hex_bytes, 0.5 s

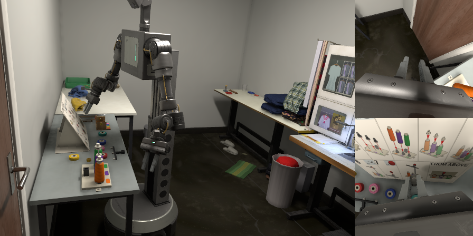R -557 574 1723, -38 88 -28, -59 0 81, 15. L -74 564 1014, -21 77 -61, -95 0 32, 28. Base. Camera 750, 3 31 95, 100 -9 0

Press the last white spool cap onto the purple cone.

7FD7FC803800800800EFA7FB7F27FF800800800BF4800800956
